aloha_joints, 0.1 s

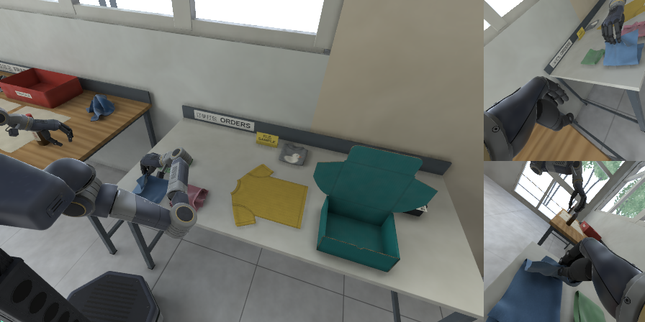R joints 75 62 -87 89 121 -71 -77, 440 -195 107, 8 42 -91, 16 89 42, 0, tips 13 39 126, 23 51 126, 3 51 126, -13 47 122, -28 49 109. L joints 70 71 -71 108 90 -64 -16, 479 187 211, 15 -18 -97, -65 72 -24, 28, tips 15 -25 124, 21 -68 125, 4 -68 126, -12 -69 122, -28 -70 109. Torso joints 547. Base. Camera -322 -711 923, 75 7 -66, 13 -99 4
[1.213, 1.240, -1.241, 1.881, 1.578, -1.115, -0.279, 0.29, 0.015, -0.025, 0.124, 0.021, -0.068, 0.125, 0.004, -0.068, 0.126, -0.012, -0.069, 0.122, -0.028, -0.070, 0.109, 1.300, 1.084, -1.516, 1.554, 2.117, -1.231, -1.337, 0.00, 0.013, 0.039, 0.126, 0.023, 0.051, 0.126, 0.003, 0.051, 0.126, -0.013, 0.047, 0.122, -0.028, 0.049, 0.109, 0.547, 0.000, 0.000, 0.000]

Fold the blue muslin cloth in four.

[1.213, 1.240, -1.241, 1.881, 1.577, -1.114, -0.280, 0.29, 0.015, -0.025, 0.124, 0.021, -0.068, 0.125, 0.004, -0.068, 0.125, -0.013, -0.069, 0.122, -0.028, -0.070, 0.109, 1.343, 1.024, -1.516, 1.478, 2.176, -1.295, -1.455, 0.00, 0.016, 0.055, 0.121, 0.021, 0.042, 0.122, 0.004, 0.046, 0.124, -0.013, 0.048, 0.122, -0.028, 0.050, 0.109, 0.547, 0.000, 0.000, 0.000]
